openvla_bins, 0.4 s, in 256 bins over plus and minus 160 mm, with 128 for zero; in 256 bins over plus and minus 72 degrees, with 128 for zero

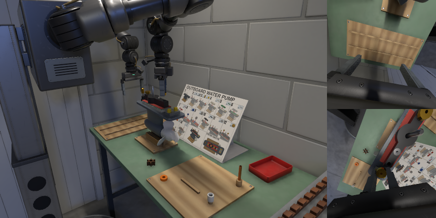R -1 -74 991, 3 94 34, 22 -33 92, 26. L -185 -107 1354, 4 94 33, -82 22 -53, 110. Base. Camera 560, -3 -94 -34

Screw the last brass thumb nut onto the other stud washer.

116 118 163 128 102 119 43 128 128 128 128 128 128 255 128 128 128
